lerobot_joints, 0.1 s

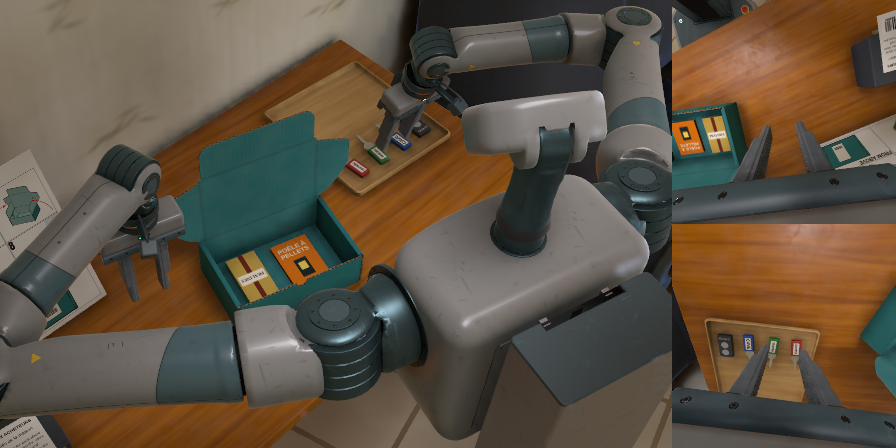R joints 82 46 -89 117 -110 81 -118, 596 -201 123, 25 5 -97, -18 98 1, 49. L joints 79 71 -74 131 90 -96 60, 441 362 183, 0 0 -100, 0 100 0, 40. Torso joints 697. Base. Camera -455 596 1420, 54 -35 -77, -49 -87 5
{"right_j1.pos": 82.1, "right_j2.pos": 45.6, "right_j3.pos": -88.7, "right_j4.pos": 116.9, "right_j5.pos": -109.8, "right_j6.pos": 81.2, "right_j7.pos": -117.9, "right_grip.pos": 38, "left_j1.pos": 78.7, "left_j2.pos": 70.8, "left_j3.pos": -74.4, "left_j4.pos": 130.9, "left_j5.pos": 90.1, "left_j6.pos": -96.0, "left_j7.pos": 59.8, "left_grip.pos": 31, "t1.pos": 696.6, "forward.pos": 0.0, "left.pos": 0.0, "turn_left.pos": 0.0}

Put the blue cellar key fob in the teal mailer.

{"right_j1.pos": 81.7, "right_j2.pos": 48.7, "right_j3.pos": -88.3, "right_j4.pos": 106.4, "right_j5.pos": -107.2, "right_j6.pos": 75.9, "right_j7.pos": -135.0, "right_grip.pos": 38, "left_j1.pos": 78.7, "left_j2.pos": 70.8, "left_j3.pos": -74.4, "left_j4.pos": 130.9, "left_j5.pos": 90.1, "left_j6.pos": -96.0, "left_j7.pos": 59.8, "left_grip.pos": 31, "t1.pos": 696.5, "forward.pos": 0.1, "left.pos": -0.1, "turn_left.pos": 0.0}
